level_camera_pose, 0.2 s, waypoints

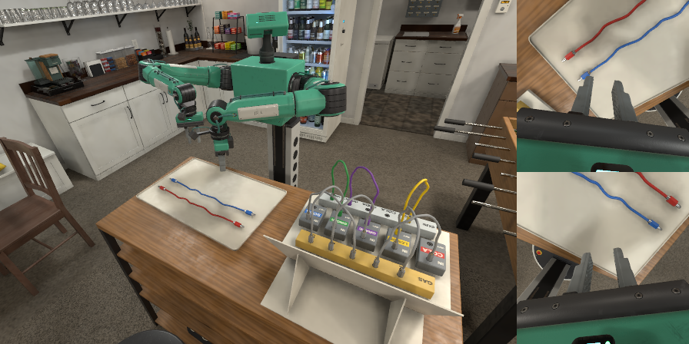R -315 538 1040, 0 100 -5, -99 0 -13, 30. L -164 535 818, -6 100 -1, -20 0 98, 27. Base. Camera 775, -3 57 82, 100 5 0
R421635510500600495401500487030 L459634454494600499480500598027 B500500500

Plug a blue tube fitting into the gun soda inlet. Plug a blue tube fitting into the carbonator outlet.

R417640511498600507403500476030 L461639452506600500489500599027
